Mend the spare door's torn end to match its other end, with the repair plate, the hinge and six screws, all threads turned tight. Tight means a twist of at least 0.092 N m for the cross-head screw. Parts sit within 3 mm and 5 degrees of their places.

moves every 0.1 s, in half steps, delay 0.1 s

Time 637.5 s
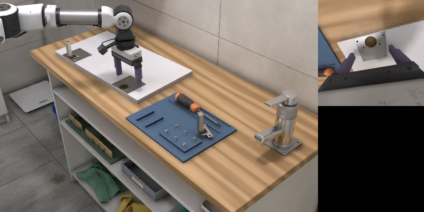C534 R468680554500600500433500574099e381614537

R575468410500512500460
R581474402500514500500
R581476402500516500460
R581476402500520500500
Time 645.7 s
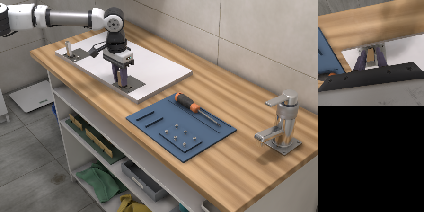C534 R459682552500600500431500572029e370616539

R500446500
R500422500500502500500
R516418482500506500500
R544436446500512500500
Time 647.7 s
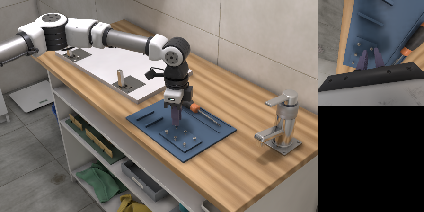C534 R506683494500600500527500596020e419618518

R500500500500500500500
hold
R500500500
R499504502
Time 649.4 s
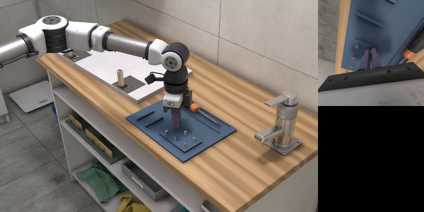C534 R506686494500600499527501596008e419620518

hold
R500482500500498500500
R499464502500490500500
R495454514500456500500
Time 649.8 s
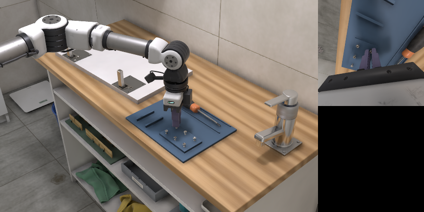C534 R506684494500600499526500597008e419620518

R488454528500422500500
R478466553500406500500
R468480572500404500500
R463492583498404500500
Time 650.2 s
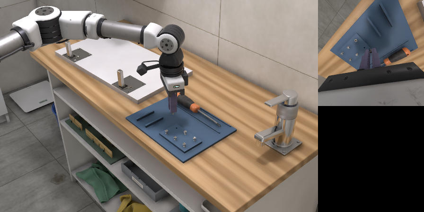C534 R502675505501600500461501592008e413614523

R463496585499404502500
R462498588500402502500e457502527
R462500588500402500500e455500526
R462500588500404500500e456494521
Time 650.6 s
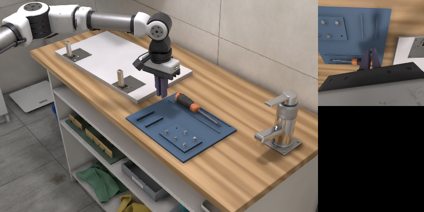C534 R493675523501600499410501543008e403613529

R463500585500404502500e465498517
R465498583500402502500
R464500581500404500500
R467500576502404500500
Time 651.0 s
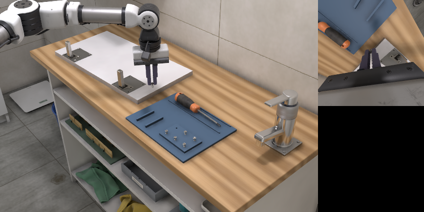C534 R485675541500600499404500472008e395612532

R470500569502404500500
R475508558500404500500
R477516549500402500500
R484522535500402500500
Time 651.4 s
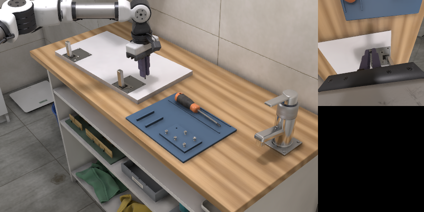C534 R479676554501600500447500415008e391612534

R491528523500408500500
R495530512500432500500
R499524504500460500500
R500512502500482500500
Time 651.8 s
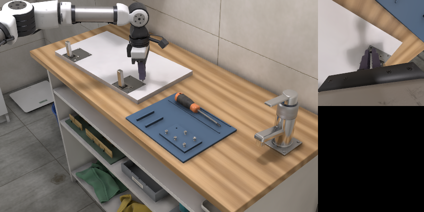C534 R478682558501600500496500400008e391614534

R500504500
hold
R500500498500500500500
R500500500
R500500500
R500502498
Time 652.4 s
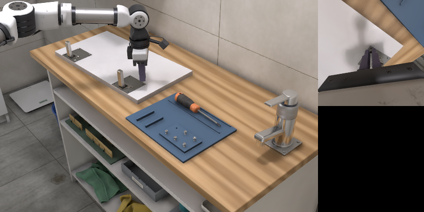C534 R478683558501600500499500400008e391615534

R500504498
R500508500
R500510500
R500512498
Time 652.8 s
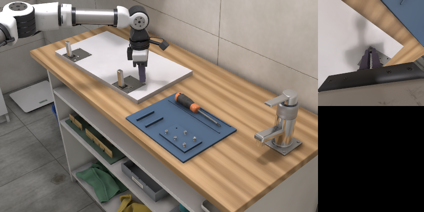C534 R478684557500600500498500400008e391615534

R500512500
hold
hold
R500502500500548500500
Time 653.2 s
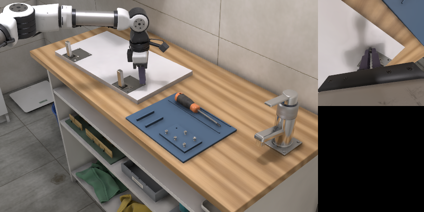C534 R478685557501600500498500400008e391616534

R500502500500598500500
R500502500500618500500
R500502500500620500500
R500502500500620500500
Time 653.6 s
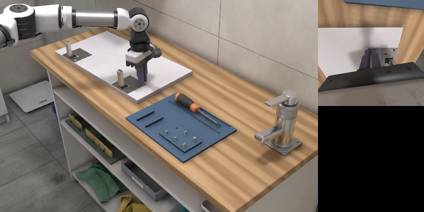C534 R478685557500600499427500431008e391617534

R500502500500620500500
R502502500500620500500
R502502500502618500500
R500502500502618500500
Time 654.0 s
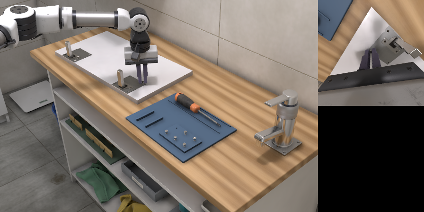C534 R478685557500600500401500513008e391617534

R500502500500620500500
R500502498500620500500
R500502498500618500500
R500502500500618500500e502512501
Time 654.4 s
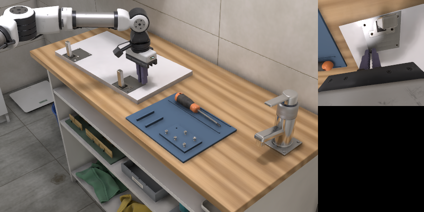C534 R478685557501600500448500585008e391618534

R500502500498618500500
R500502500500618500500
R500502500500620500500
R500502500500620500500
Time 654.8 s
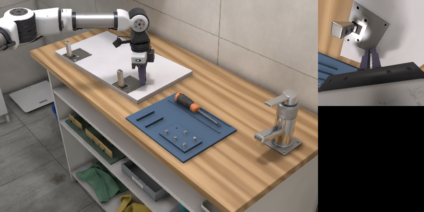C534 R478685557501600500522500598008e391620534

R500502500500618500500
R500502500500618500500
R500502500500620500500
R500502500502620500500
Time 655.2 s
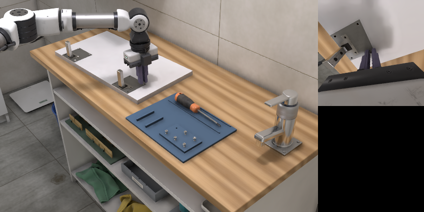C534 R478686557500600499594500534008e391620534

R500502500502618500500
R500502500500618500500
R500502500500620500500
R500502500500620500500
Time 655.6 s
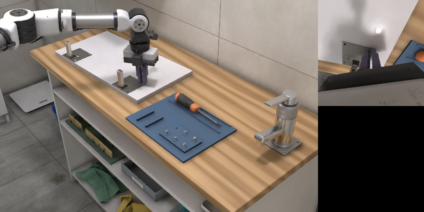C534 R478686557501600499591499458008e391620534

R500502500500612500500
R500502500500582500500
R500502500500548500500
R500502500500522500500
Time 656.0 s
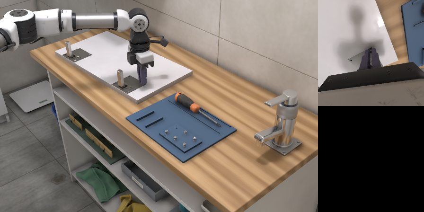C534 R478686557501600499539499408008e391621534

hold
hold
R500502500500500500510
R500502500500500500505
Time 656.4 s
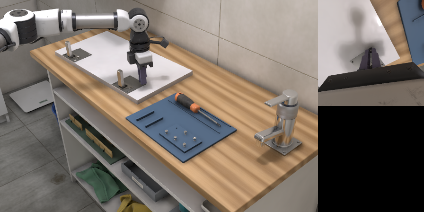C534 R478686557501600499536499407008e391621534

hold
hold
hold
hold
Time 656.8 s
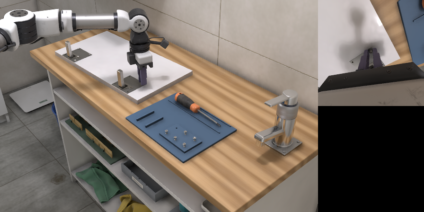C534 R478686557501600499537499407013e391621534

R502498500
R502492500
R500484500500496500500
R501472494500474500500
R504464483500446500500
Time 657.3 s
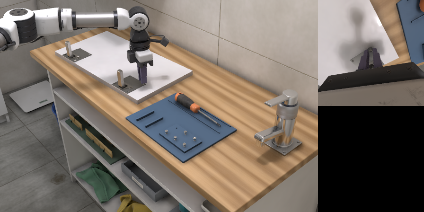C534 R478683557501600499544499410013e390619534

R515464453500426500500
R524472420500414502507e511490495
R531484391500408502500e518492491
R535494376500406500500
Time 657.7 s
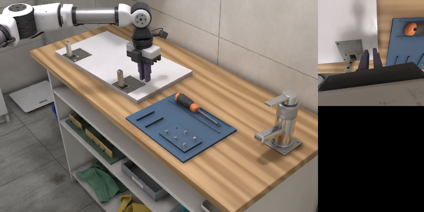C534 R482677544500600500583500444013e391616534

R538498369498404500500
R538498369498404499500
R538500371498404500500
R536500378498402500500
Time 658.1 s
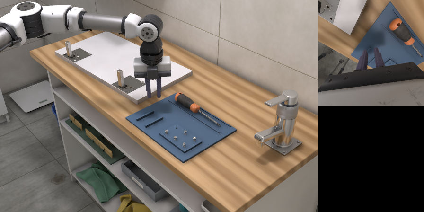C534 R491676513500600500598500520020e402613529

R532502389500404500500
R528506403500406500500
R522516422498406499500
R515528443498412499500
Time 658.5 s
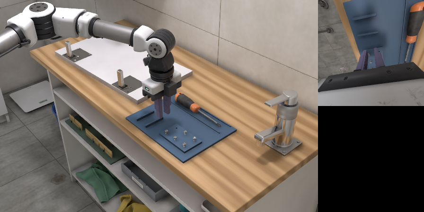C534 R498678492500600500561500579020e412612523

R509532469500430500500
R503528489500452500500
R500518498500474500500
hold
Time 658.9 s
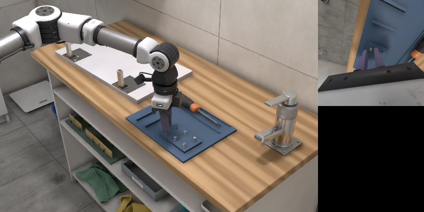C534 R499683488500600500528500596020e415614521

hold
hold
R500508500
R500516500
R500516500
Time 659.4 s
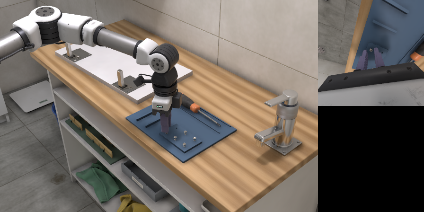C534 R498684488500600500526500597020e415615521

R500508502
hold
R500500500
R500500500500500500480
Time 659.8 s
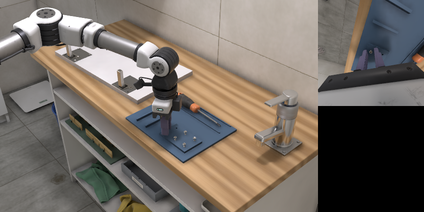C534 R499687488500600500526500596020e415616521

hold
R500500500
hold
hold
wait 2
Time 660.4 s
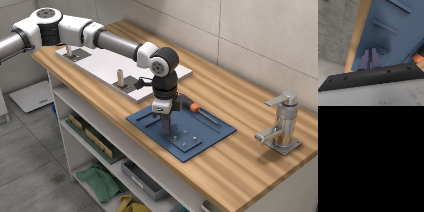C534 R499687488500600500526500596007e415616521

hold
R500482500500498500500
R499462502500488500500
R493450520500454500500
R484452543498420500500
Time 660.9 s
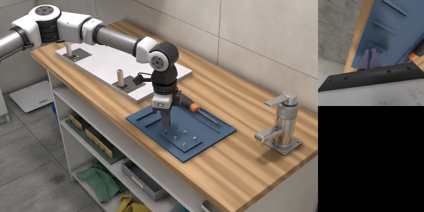C534 R498680489500600500511500599007e414612522

R473466573498404500500
R463484593500400500500
R458494605500400500500
R456498606500400500500
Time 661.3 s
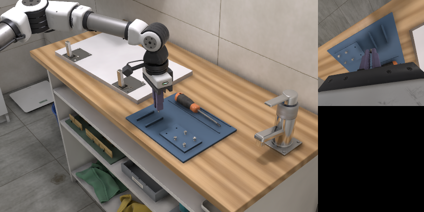C534 R491675508501600500442501581007e402607528

R458500607500400502500
R458500607500400502500
R458500607500402500500
R458498605500402500500
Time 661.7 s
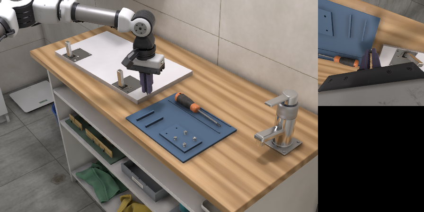C534 R482675528500600500404500529007e394606532

R458498605500400500500
R458498605500400500500
R459500601500402502500
R463500593500402502500
